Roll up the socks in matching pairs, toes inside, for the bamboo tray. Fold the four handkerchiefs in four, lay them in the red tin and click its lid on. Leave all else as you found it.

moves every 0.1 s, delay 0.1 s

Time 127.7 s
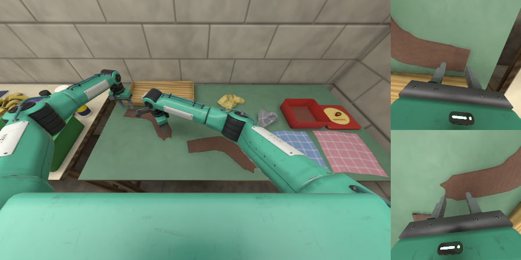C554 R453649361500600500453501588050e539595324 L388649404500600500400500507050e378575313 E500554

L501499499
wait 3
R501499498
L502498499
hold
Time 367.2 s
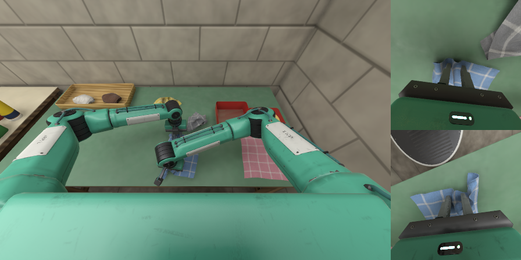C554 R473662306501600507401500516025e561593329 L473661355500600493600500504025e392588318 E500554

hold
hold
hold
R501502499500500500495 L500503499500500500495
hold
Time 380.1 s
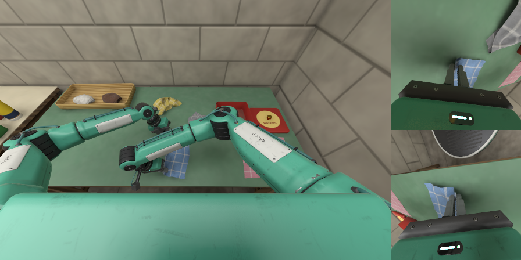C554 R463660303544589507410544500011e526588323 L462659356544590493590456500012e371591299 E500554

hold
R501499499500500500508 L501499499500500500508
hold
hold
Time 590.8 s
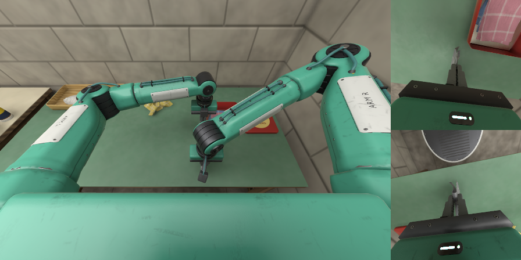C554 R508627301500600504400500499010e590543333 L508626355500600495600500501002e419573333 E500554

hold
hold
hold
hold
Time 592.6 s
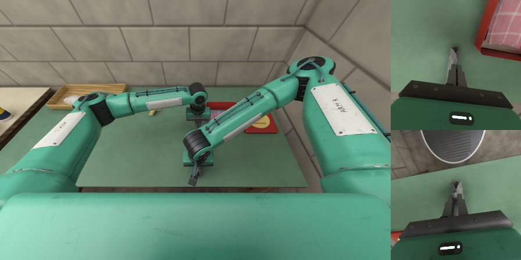C554 R502639300505600503400505499010e580552336 L502638355505600495600495501002e413580330 E500554

R482510499500500493500 L482510498500500493500
R483510499500500493500 L482510499500500493500
R484510499501500493500 L483510499500500493500
R484511499501500494500 L485511499500500493500e478507487
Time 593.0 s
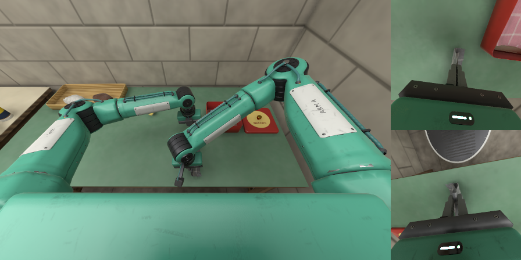C554 R495643300515599503401515499010e566554337 L494642355515599495599485501002e402583325 E500554

R485511498500500494500 L485511499500500494500e480505488
R485511499500500494500 L485511499500500494500
R485512499500500494500 L485511499500500494500
R485512499500500494500 L485511499500500494500
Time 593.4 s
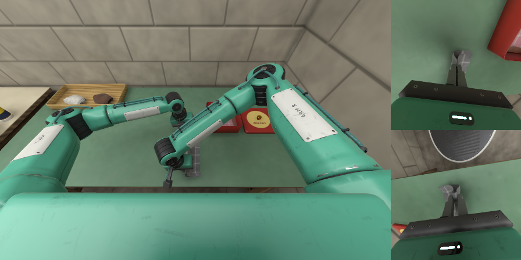C554 R488649300524597503403524499010e553558337 L488648355524597495597476501002e392586319 E500554

R485512499500500494500 L485512499500500494500
R487511499500500495500 L486511499500500494500
R487510499501499495500 L488510499500500494500
R489509499501500495500 L490509499501500495500
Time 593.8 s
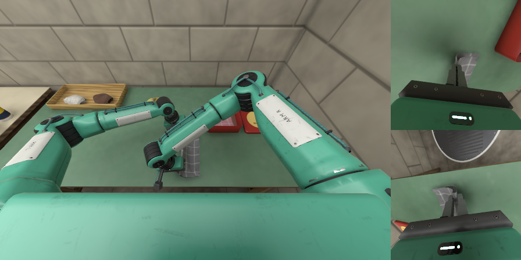C554 R482654300533594503405533499010e542563335 L481653355533594495595467501002e385590313 E500554

R490509499500500496500 L490509499501500496500
R492508500500500496500 L491508499500500496500
R493507499500500496500e488515494 L492507500500500496500
R493507499500500496500e491518494 L493506499500500496500
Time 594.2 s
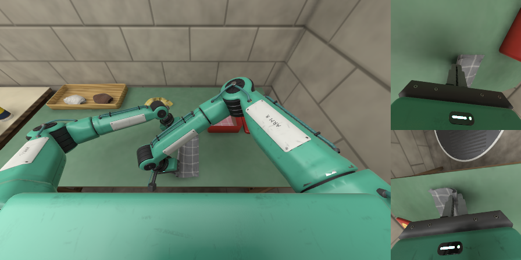C554 R478658300539592504408539499010e534566332 L477657355539592495592461501002e380592308 E500554

R494506499500500497500e492517494 L494506499500500496500
R495505499500500498500e495511496 L495505499500500497500
R497503500500500499508 L497503499500500498510
R499502500 L499502499500500499507
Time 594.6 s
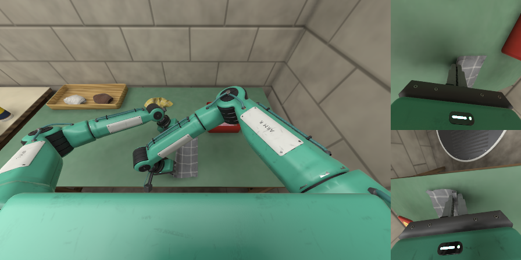C554 R475661300543590503410543499010e531573330 L474660355543590495590457501003e377593304 E500554

R500500499 L500500499
L500499499
R500499499500500499510 L500498499500500500509
R500499500500500499506
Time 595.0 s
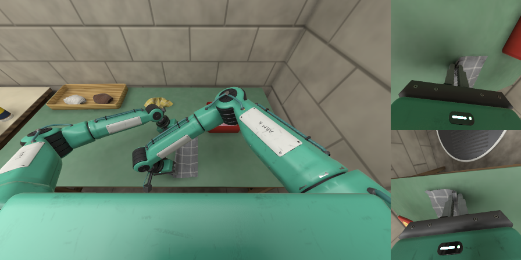C554 R475661300544590503410544499020e530573329 L474660355544590495590456501009e377594304 E500554

hold
R501499499
R501499499501500501508 L501499499500500501509
hold
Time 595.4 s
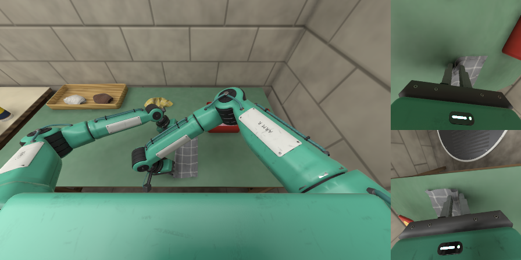C554 R474661300544590503410544499017e530573329 L474660355544590495590456501026e377594304 E500554

R500499499500500500500 L500499499500500500500
hold
R499499499500500500503 L499498499
R498496499500500502500 L498495499500500502500
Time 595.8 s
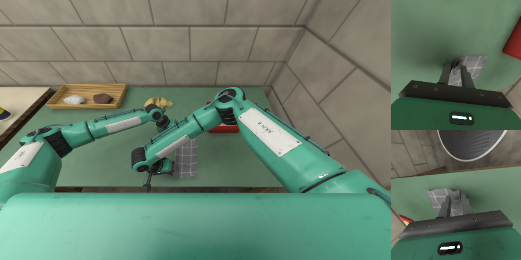C554 R474661300545589503411545499026e529573329 L473660355544590495590456501027e376594304 E500554

R495492499500500504500 L496491499500500503504
R493487499500500505500 L493487500500500505500
R492484499501500506504 L492484500501500506505
R492485499500500506500 L492484499501500506500
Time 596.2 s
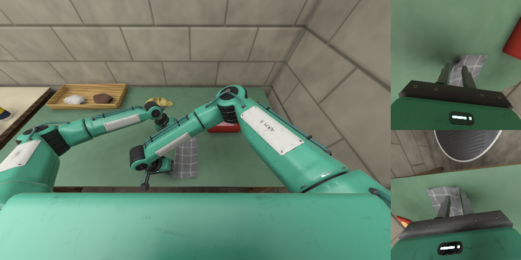C554 R472657300539592503408539499032e530572330 L471656355539592495592461501032e376592304 E500554

R494488499500500504500 L494488498500500504500
R497493499500500502500 L497493499500500502500
hold
hold
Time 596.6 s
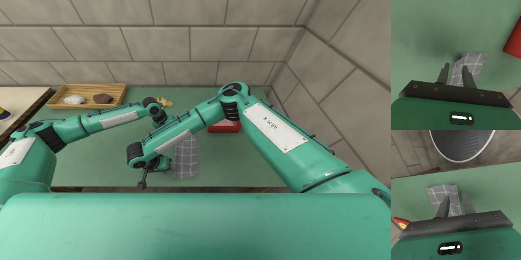C554 R469653300535594503406535499032e532569331 L468652355534594495594466501032e375588305 E500554

hold
hold
hold
L502499499
R502499499
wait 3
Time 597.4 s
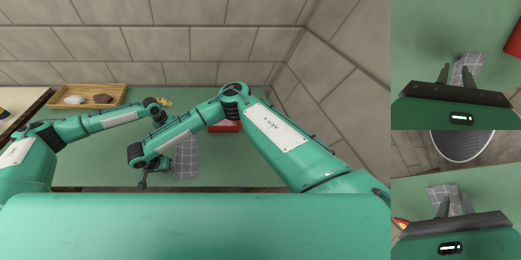C554 R470653300535594503406535499032e532569331 L469652355534594495594466501032e375588305 E500554

R505498500500497502503 L501497499499497502503
R509497501500494503506 L500496498498495503506
R514495503499492504500 L500495496498493503500
R517495503499491504503 L500494496498491504503
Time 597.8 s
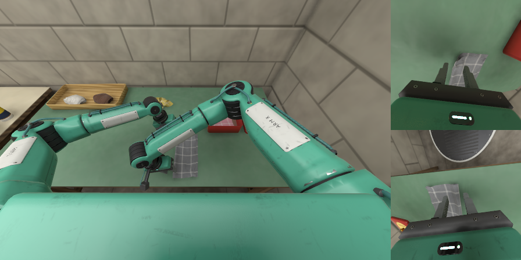C554 R471653300532594505406533495038e534568332 L469651355533594495594467505038e375588306 E500554

R519494503499489505500 L499493496498489505500
R520493503499488506503e526487507 L500492495497488505503
R522492503499486507500 L499492494497486506500
R524492504499485507503 L499492494497486506503
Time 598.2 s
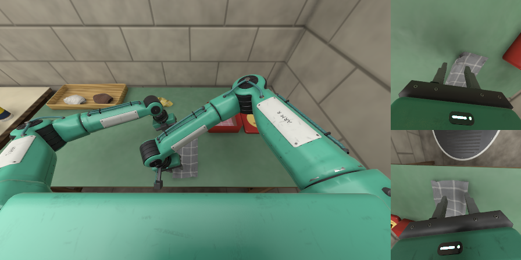C554 R479650302524597507405525480044e544564335 L468649353528596496594474521044e375586306 E500554

R525493504499485506500 L499493493497486506500e504494506
R524493505499485507503 L499493494496485507503
R523493504499484507500 L499492493496484507500
R523493504499484507503 L498493492496484507503
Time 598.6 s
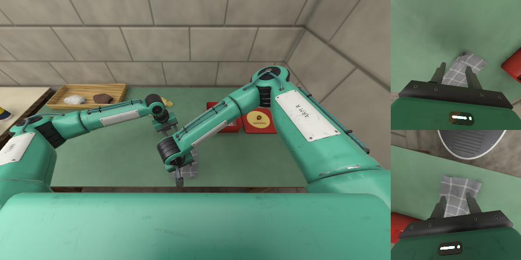C554 R488648304512599510410515459050e559559337 L467646351520598497590483541050e376584308 E500554

R520494504499484507500 L498494492497485506500
R518495505499484507503 L499495492497485506503
R516497505499485507500 L499496491496485506500
R514497506499486506503 L499497491496485506503
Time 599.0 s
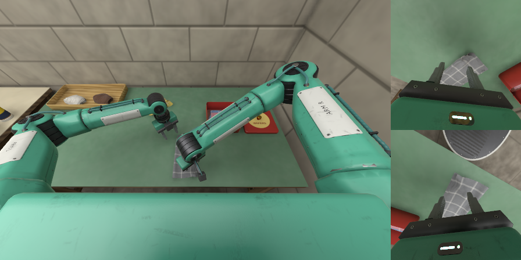C554 R496645307499600510422505438056e576556337 L466644348512599495579494562056e377584310 E500554

R512499507499485504500e524491495 L500498490497485503500
R511500508500484502503 L501499489499485501503
R510501510500483501500 L501501487500483499500
R509501513500482500503 L502501486500482498500
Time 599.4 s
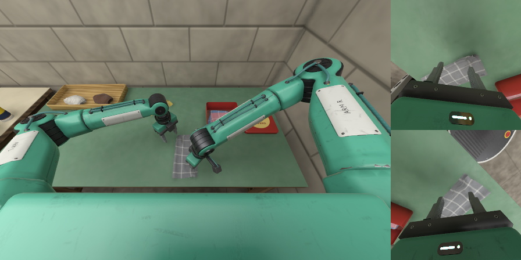C554 R502645310491599507437500422062e587552334 L466644344508599493563500578062e377584310 E500554

R509501515501481500500 L501502485499481498500
R509502515501481501503 L501502485499481499505
R509502516501481501500 L502502484499481499500
R508502516500482500500 L502502483500482499503
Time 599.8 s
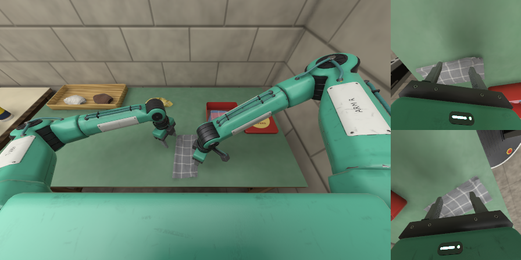C554 R505646316488599505461500408068e592549333 L466645338512599495539500592067e374587306 E500554

R507502516500483500500e504490498 L501502484500483499500
R506502515501484501505 L501502485499484498503
R506502514501486501500 L501502486499486498500
R505502511500488500503 L501502488500488499503
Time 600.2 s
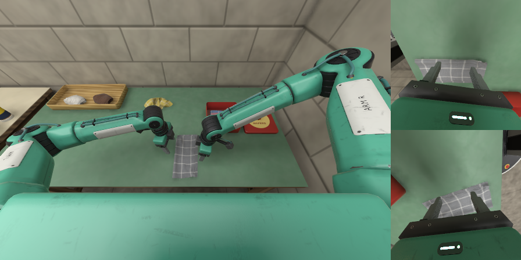C554 R508648324486599502485500401073e595545332 L467646332515599498515500599073e372590302 E500554

R504501509500490500500 L501501491500491500500
R503500506501493500500 L501501493500493500500e499501499
R502500503 L501500496e499499501
R501500500500499500500
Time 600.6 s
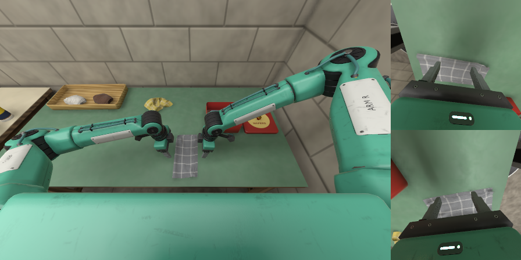C554 R510648328486599500500500400076e597544331 L467647328516599500500500600076e370591299 E500554

hold
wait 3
L500499499
R500499498
hold
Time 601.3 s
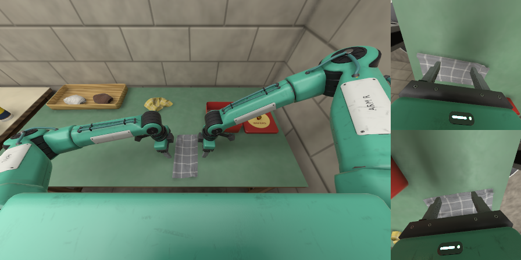C554 R510648328486599500501500400076e597544331 L467646328517599500499500600076e370591300 E500554

R500499499 L500500499
hold
hold
R496503499500500499500 L503503499500500499500
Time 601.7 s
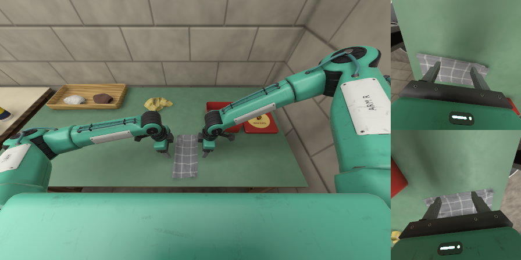C554 R510648328486599500501500400076e597544331 L467647328517599500499500600076e370591300 E500554

R491508499500500497500 L505507500500501498500
R486512498500500495500 L507511501500502498500
R484514499501500495500 L508513502500502498500
R485514499501500496500 L509514501500501498500
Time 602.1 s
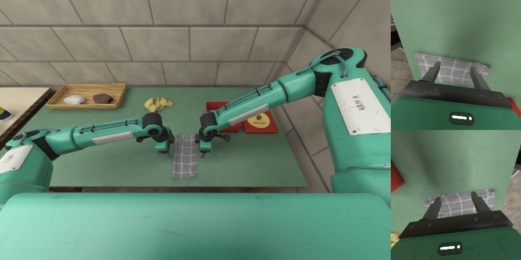C554 R506651328490600500501500400076e590546334 L469650328519598500501500600076e371592299 E500554

R488513499500500497500 L508513500500501498500
R491512498 L507512500
R494511498e488508503 L505510500
R496510499 L505509499
